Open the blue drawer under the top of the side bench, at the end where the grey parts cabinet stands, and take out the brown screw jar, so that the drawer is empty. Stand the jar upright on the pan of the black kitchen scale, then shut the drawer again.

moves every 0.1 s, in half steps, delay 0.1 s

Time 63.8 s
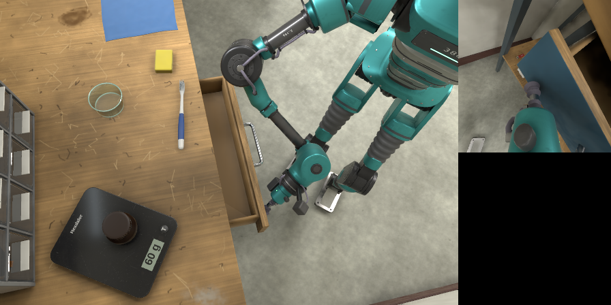C569 R523711289437558448425436519040e515656367

R387498481
R406500485
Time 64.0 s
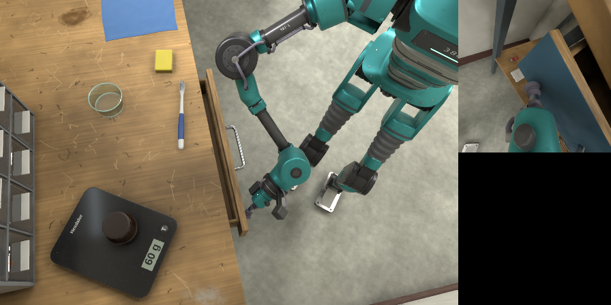C569 R512711287437558448425436519040e512652368

R428498488
R449498490
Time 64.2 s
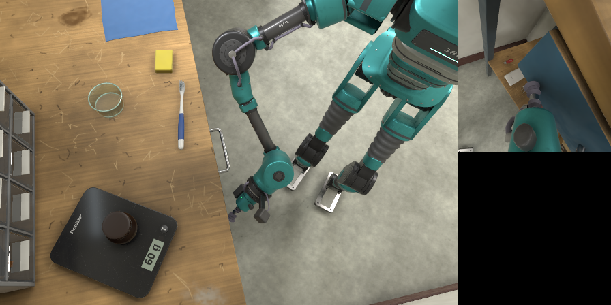C569 R506711286437558448425436518040e512651368

R461498492
R474500496
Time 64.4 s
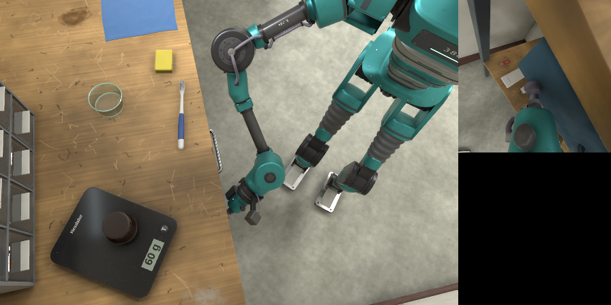C569 R502711285438559448425436518040e511650368

R478498497
hold
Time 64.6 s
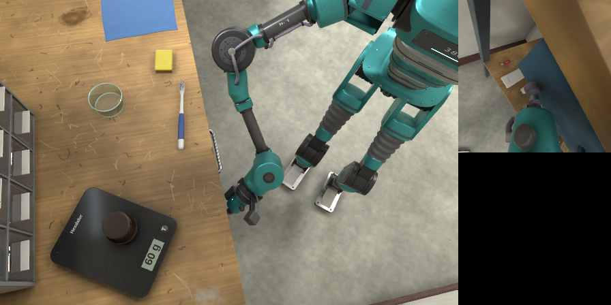C569 R502711285438558448425436518040e511650369

hold
R518496504
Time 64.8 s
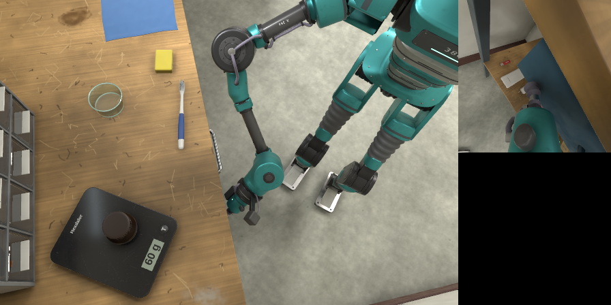C569 R502711285438558448425436518040e511650369

R556492509
R584484512
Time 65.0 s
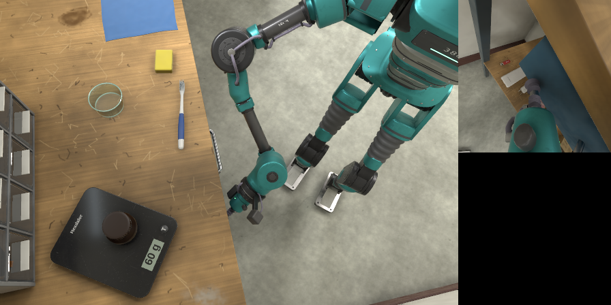C569 R508710286437558449426436519040e512651368

R588468513
R575460514
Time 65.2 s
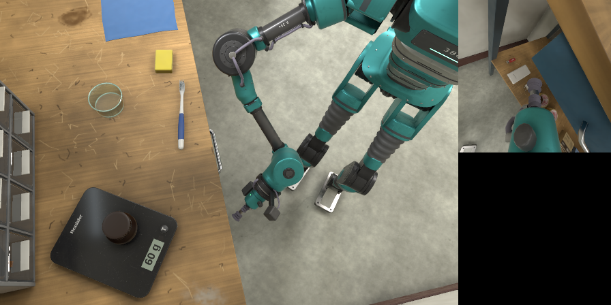C569 R515707288437558449426436519040e512651368

R558462510
R532476504
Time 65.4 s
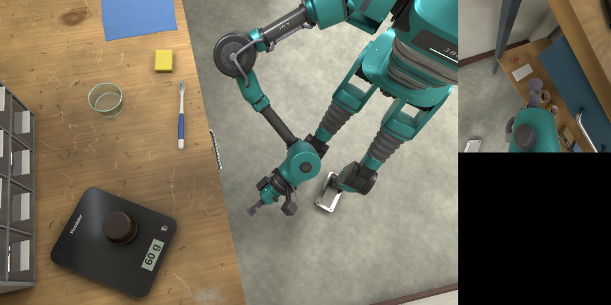C569 R524702290437558449425436519040e513652367

hold
hold
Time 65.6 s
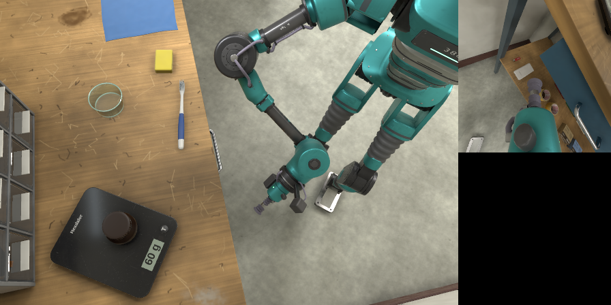C569 R526701290437558449425436519040e513652367

hold
R500500500
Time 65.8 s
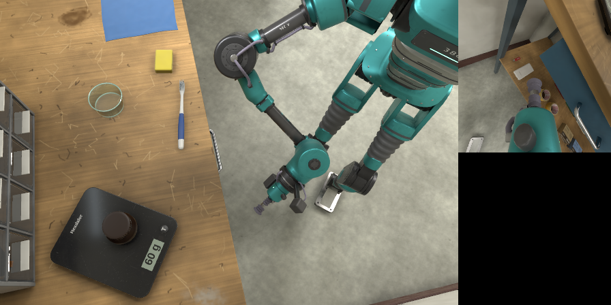C569 R526701290437558449425436519040e513652367

hold
hold
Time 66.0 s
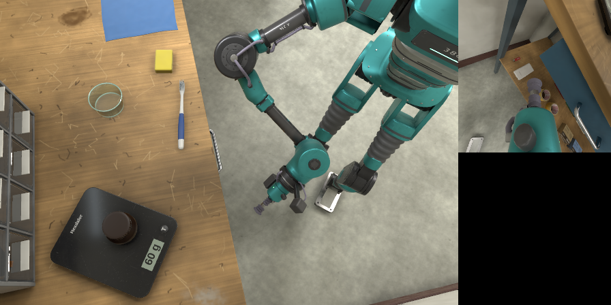C569 R526701290437558449425436519040e513652367

hold
hold
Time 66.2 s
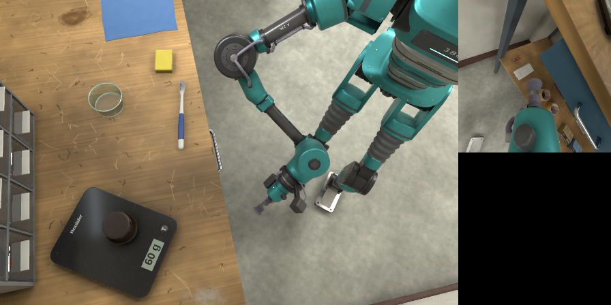C569 R526701290437558449425436519040e513652367

hold
hold
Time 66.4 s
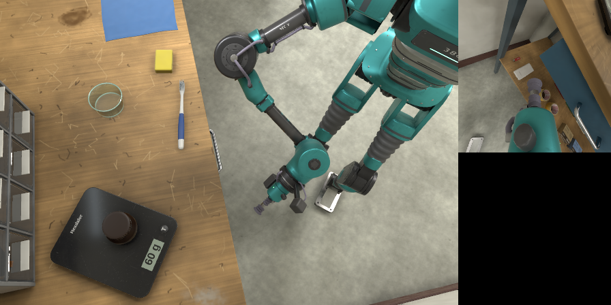C569 R526701290437558449425436519040e513652367

hold
hold
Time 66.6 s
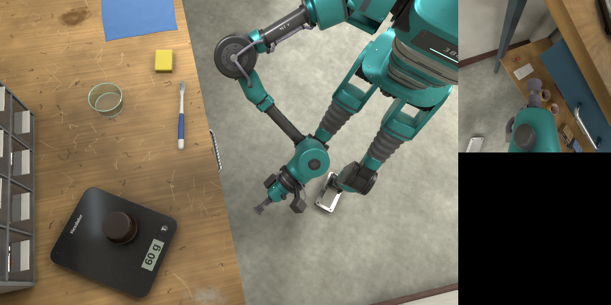C569 R526701290437558449425436519040e513652367

hold
hold
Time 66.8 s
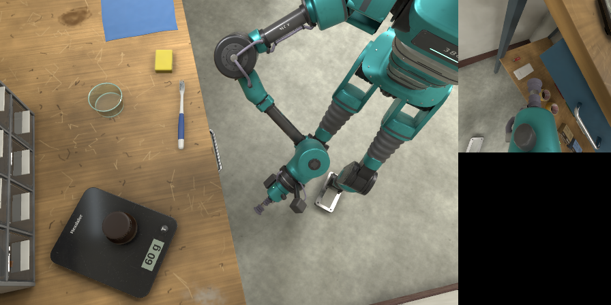C569 R526701290437558449425436519040e513652367

done
